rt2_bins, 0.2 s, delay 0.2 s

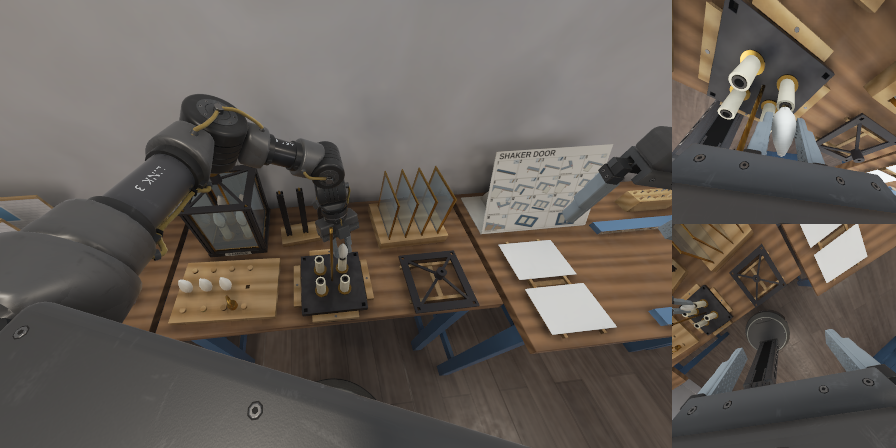R 427 -307 507, 0 0 -100, 0 -100 0, 110. L 511 98 136, -25 -23 -94, 65 -76 1, 30. Base. Head 14 52. Camera 123 20 773, 60 15 -79, 25 -97 0

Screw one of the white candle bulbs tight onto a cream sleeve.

0 128 128 128 128 128 128 0 128 127 129 128 128 40 195 128 128 128 128 128
